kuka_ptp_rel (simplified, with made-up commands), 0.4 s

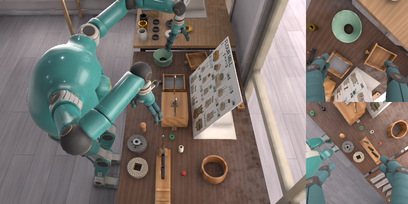R joints 149 87 -99 115 125 -96 93, 387 -244 348, 1 1 -100, 81 -59 0, 107, tips 0 -63 145, 12 62 147, -12 62 146. L joints 94 81 -65 86 -83 92 62, 539 383 182, 1 -1 -100, 82 57 0, 126, tips 0 76 146, 12 -74 146, -12 -74 146. Torso joints 431. Base. Camera 469 -874 1221, -5 62 -79, 100 3 -3

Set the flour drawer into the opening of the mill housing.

R: PTP_REL {A1 -0.01, A2 0.04, A3 0.00, A4 -0.03, A5 -0.02, A6 -0.03, A7 -0.06}
R: GRIP(107.5)
L: PTP_REL {A1 -1.44, A2 -6.37, A3 -1.80, A4 -11.16, A5 -2.64, A6 -2.78, A7 24.48}
